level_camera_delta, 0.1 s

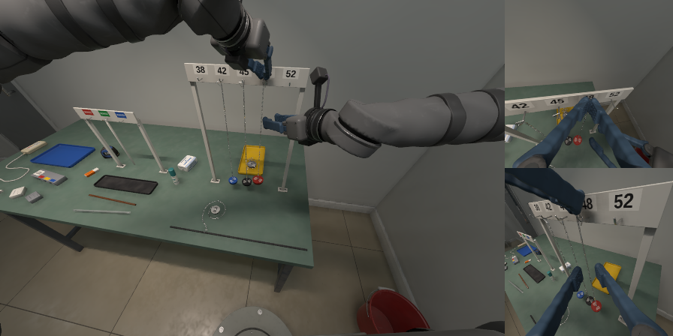R 60 238 444, -47 38 80, 86 0 50, 26. L 31 121 488, 38 56 73, 89 0 -47, 0. Camera 631, 0 69 72, 100 0 0

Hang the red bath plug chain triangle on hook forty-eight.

R488500523500500500500 L502503503
